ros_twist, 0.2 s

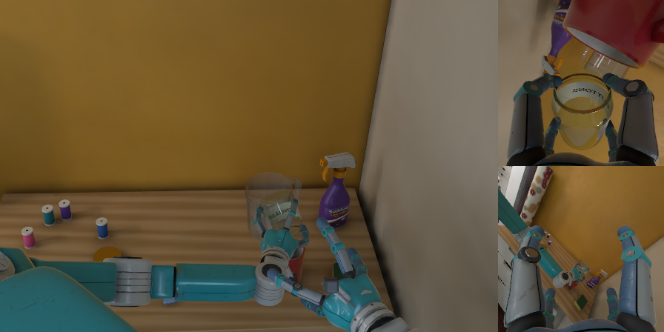R 378 -119 470, 33 94 -7, 93 -34 -14, 126, tips 0 -73 123, 72 0 123, 0 72 123, -72 0 123. L 707 175 168, 87 50 -6, -20 24 -95, 93, tips 0 49 123, 44 0 123, 0 -57 124, -61 0 124. Camera -239 -492 1178, 62 51 -60, 66 -75 3

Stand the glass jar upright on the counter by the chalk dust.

right_twist: {linear: {x: 0.000, y: 0.000, z: 0.000}, angular: {x: 0.00, y: 0.00, z: 0.00}}
right_gripper: {position: 0.126}
right_thumb: {thumb_x: 0.000, thumb_y: 0.000, thumb_z: 0.000}
right_index: {index_x: 0.000, index_y: 0.000, index_z: 0.000}
right_middle: {middle_x: 0.000, middle_y: 0.000, middle_z: 0.000}
right_ring: {ring_x: 0.000, ring_y: 0.000, ring_z: 0.000}
left_twist: {linear: {x: 0.000, y: -0.001, z: -0.002}, angular: {x: 0.00, y: 0.00, z: 0.00}}
left_gripper: {position: 0.078}
left_thumb: {thumb_x: 0.000, thumb_y: 0.000, thumb_z: 0.000}
left_index: {index_x: 0.005, index_y: 0.000, index_z: 0.000}
left_middle: {middle_x: 0.000, middle_y: 0.000, middle_z: 0.000}
left_ring: {ring_x: -0.005, ring_y: 0.000, ring_z: 0.000}
